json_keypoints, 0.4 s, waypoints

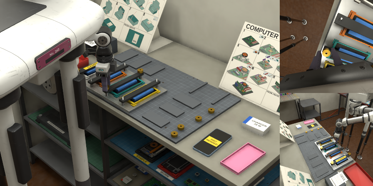R 566 43 920, 0 0 -100, 95 31 0, 33. Base. Camera -774 -891 1929, 73 42 -54, 49 -87 -2
{"arm": {"points": [565.6, 42.7, 1040.4, 540.5, 34.3, 920.4, 590.7, 50.7, 920.3]}, "base": [0.0, 0.0, 0.000]}

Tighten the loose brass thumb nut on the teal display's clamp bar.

{"arm": {"points": [565.8, 42.8, 1040.3, 550.1, 37.6, 920.3, 581.4, 47.7, 920.3]}, "base": [0.2, 0.0, 0.000]}
